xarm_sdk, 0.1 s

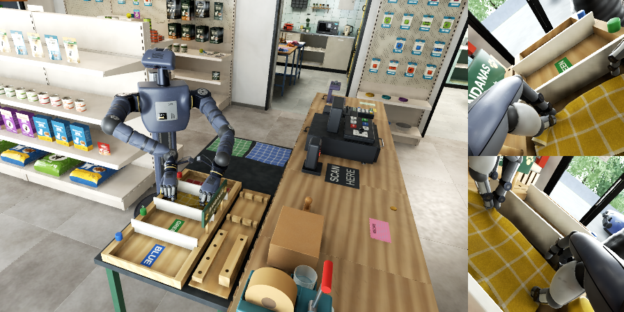R 647 -50 37, 31 2 -95, 91 -31 29, 34, tips 15 14 124, 15 82 126, 6 44 74, -10 40 66, -21 39 59. L 747 66 68, 4 -17 -98, -77 62 -14, 0, tips 16 -39 125, 22 -50 126, 7 -48 126, -10 -43 56, -22 -42 51. Base. Camera 1810 -199 929, -82 31 -49, 33 94 5
right.set_servo_cartesian([646.6, -50.1, 37.2, 163.2, -6.3, 73.2])
right.set_gripper_position(304)
right.move_thumb(14.8, 13.6, 124.2)
right.move_index(14.7, 82.0, 125.8)
right.move_middle(6.4, 43.8, 74.2)
right.move_ring(-9.6, 40.1, 65.6)
right.move_little(-21.0, 39.3, 59.3)
left.set_servo_cartesian([747.4, 66.2, 67.7, -171.8, -6.2, -129.5])
left.set_gripper_position(0)
left.move_thumb(16.4, -38.8, 125.0)
left.move_index(22.2, -49.7, 125.5)
left.move_middle(7.0, -48.0, 125.9)
left.move_ring(-10.5, -42.8, 55.9)
left.move_little(-21.9, -41.8, 51.1)
base.move(0.0, 0.0, 0.0)

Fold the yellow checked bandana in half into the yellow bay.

right.set_servo_cartesian([645.9, -48.9, 34.7, 166.7, -6.1, 72.8])
right.set_gripper_position(354)
right.move_thumb(14.8, 7.6, 124.2)
right.move_index(14.4, 82.5, 125.8)
right.move_middle(6.3, 43.8, 73.6)
right.move_ring(-9.7, 40.1, 65.7)
right.move_little(-20.4, 39.6, 59.4)
left.set_servo_cartesian([747.5, 66.2, 67.5, -171.8, -6.2, -129.5])
left.move_thumb(17.2, -62.7, 114.6)
left.move_index(19.9, -37.7, 120.5)
left.move_middle(4.6, -36.0, 118.7)
left.move_ring(-10.6, -42.4, 56.2)
left.move_little(-21.4, -41.5, 51.3)
